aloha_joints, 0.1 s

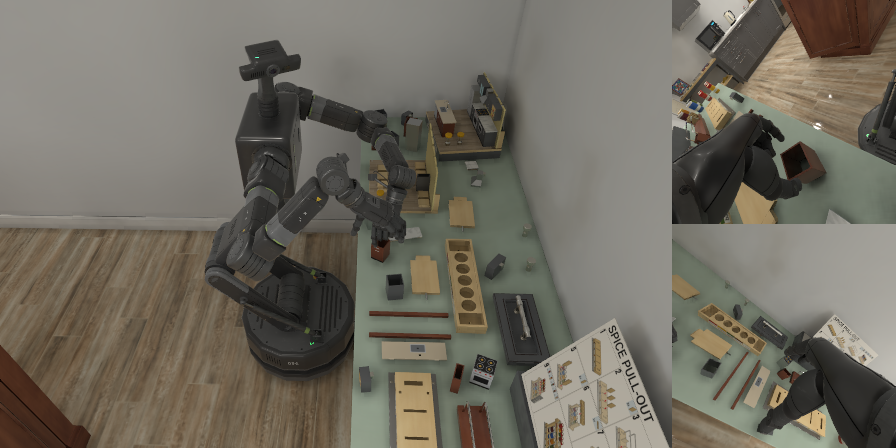R joints -44 88 91 107 92 -98 16, 336 -478 1222, 0 0 -100, 100 0 0, 96, tips 15 -12 123, 21 106 124, 4 106 125, -13 107 122, -28 104 102. L joints 73 -1 -85 74 99 -65 -51, 361 -178 899, 0 0 -100, 49 87 0, 42, tips 15 -7 124, 15 -86 125, 6 -44 74, -10 -40 66, -21 -39 59. Torso joints 321. Base. Camera 305 -1383 2124, -6 72 -69, 100 5 -3
[1.275, -0.025, -1.483, 1.295, 1.727, -1.130, -0.890, 0.44, 0.015, -0.007, 0.124, 0.015, -0.086, 0.125, 0.006, -0.044, 0.074, -0.010, -0.040, 0.066, -0.021, -0.039, 0.059, -0.774, 1.534, 1.588, 1.876, 1.610, -1.708, 0.271, 1.00, 0.015, -0.012, 0.123, 0.021, 0.106, 0.124, 0.004, 0.106, 0.125, -0.013, 0.107, 0.122, -0.028, 0.104, 0.102, 0.321, 0.000, 0.000, 0.000]

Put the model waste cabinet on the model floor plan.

[1.269, -0.025, -1.487, 1.292, 1.723, -1.125, -0.894, 0.44, 0.015, -0.007, 0.124, 0.015, -0.086, 0.125, 0.006, -0.044, 0.073, -0.010, -0.040, 0.066, -0.021, -0.039, 0.059, -0.774, 1.534, 1.588, 1.876, 1.610, -1.708, 0.272, 1.00, 0.015, -0.012, 0.123, 0.021, 0.106, 0.124, 0.004, 0.106, 0.125, -0.013, 0.107, 0.122, -0.028, 0.104, 0.102, 0.321, 0.000, 0.000, 0.000]
